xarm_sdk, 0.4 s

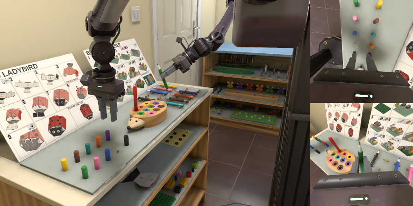R 428 -167 156, 76 36 -54, 41 -91 -3, 13. L 494 235 126, 0 0 -100, 98 -20 0, 30. Base. Camera 108 921 468, 29 -88 -36, -95 -30 -3
right.set_servo_cartesian([428.4, -167.0, 156.3, -176.6, -57.3, 21.5])
right.set_gripper_position(97)
left.set_servo_cartesian([494.0, 235.1, 126.3, 180.0, -0.1, 78.5])
left.set_gripper_position(231)
base.move(0.0, 0.0, 0.0)

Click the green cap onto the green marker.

right.set_servo_cartesian([437.6, -143.2, 161.8, -180.2, -64.0, 27.1])
right.set_gripper_position(0)
left.set_servo_cartesian([495.1, 328.6, 99.9, 180.0, -0.2, 78.5])
base.move(0.0, 0.1, 0.0)
